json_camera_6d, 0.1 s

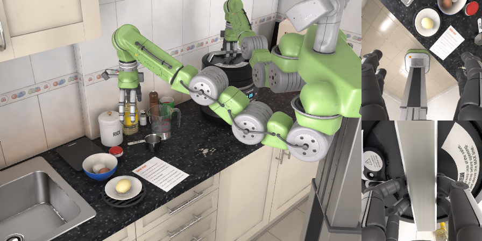R 247 -330 2054, -2 84 54, 12 54 -84, 11, tips 17 -20 144, 18 7 143, -18 15 145, -18 -5 142. L -173 -43 1403, 0 86 51, 6 -51 86, 126, tips 18 74 147, 18 -74 147, -18 -74 147, -18 74 147. Camera 2022, 1 -86 -51
{"right": {"position": [0.247, -0.330, 2.054], "rotation": [0.993, -0.050, 0.109, 0.119, 0.536, -0.836], "gripper": 0.011, "thumb": [0.017, -0.020, 0.144], "index": [0.018, 0.007, 0.143], "middle": [-0.018, 0.015, 0.145], "ring": [-0.018, -0.005, 0.142]}, "left": {"position": [-0.173, -0.043, 1.403], "rotation": [-0.998, -0.035, 0.052, 0.062, -0.511, 0.857], "gripper": 0.126, "thumb": [0.018, 0.074, 0.147], "index": [0.018, -0.074, 0.147], "middle": [-0.018, -0.074, 0.147], "ring": [-0.018, 0.074, 0.147]}}

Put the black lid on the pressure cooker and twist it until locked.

{"right": {"position": [0.247, -0.330, 2.053], "rotation": [0.993, -0.049, 0.105, 0.115, 0.534, -0.838], "gripper": 0.045, "thumb": [0.018, -0.036, 0.146], "index": [0.018, 0.035, 0.145], "middle": [-0.018, 0.032, 0.146], "ring": [-0.018, -0.035, 0.145]}, "left": {"position": [-0.173, -0.044, 1.403], "rotation": [-0.998, -0.035, 0.052, 0.062, -0.511, 0.857], "gripper": 0.126, "thumb": [0.018, 0.074, 0.147], "index": [0.018, -0.074, 0.147], "middle": [-0.018, -0.074, 0.147], "ring": [-0.018, 0.074, 0.147]}}
